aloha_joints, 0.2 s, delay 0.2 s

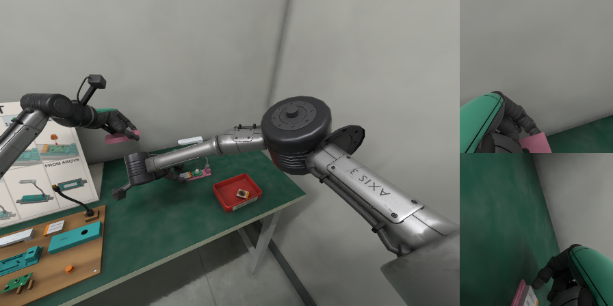R joints 105 1 -118 73 -129 80 -115, 616 -14 20, 13 -58 -80, 99 15 5, 23, tips 15 21 124, 16 73 126, 6 44 74, -10 41 65, -21 39 59. L joints 70 26 -36 71 53 -63 44, 721 120 144, 9 -58 -81, -99 -14 -1, 20, tips 15 -22 124, 15 -69 126, 6 -45 62, -10 -44 56, -22 -42 51. Torso joints 204. Base. Camera 165 -26 446, 76 -26 -60, -29 -96 5
[1.217, 0.451, -0.636, 1.248, 0.932, -1.106, 0.766, 0.21, 0.015, -0.022, 0.124, 0.015, -0.069, 0.126, 0.006, -0.045, 0.062, -0.010, -0.044, 0.056, -0.022, -0.042, 0.051, 1.837, 0.010, -2.056, 1.282, -2.251, 1.398, -2.009, 0.24, 0.015, 0.021, 0.124, 0.016, 0.073, 0.126, 0.006, 0.044, 0.074, -0.010, 0.041, 0.065, -0.021, 0.039, 0.059, 0.204, 0.000, 0.000, 0.000]

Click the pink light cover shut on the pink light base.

[1.113, 0.464, -0.645, 1.392, 0.871, -1.072, 0.875, 0.06, 0.017, -0.046, 0.117, 0.018, -0.046, 0.118, 0.006, -0.045, 0.062, -0.010, -0.044, 0.056, -0.022, -0.042, 0.051, 1.890, 0.107, -1.980, 1.442, -2.196, 1.412, -1.946, 0.26, 0.015, 0.019, 0.124, 0.015, 0.074, 0.126, 0.006, 0.044, 0.074, -0.010, 0.041, 0.066, -0.021, 0.039, 0.059, 0.204, 0.000, 0.000, 0.000]
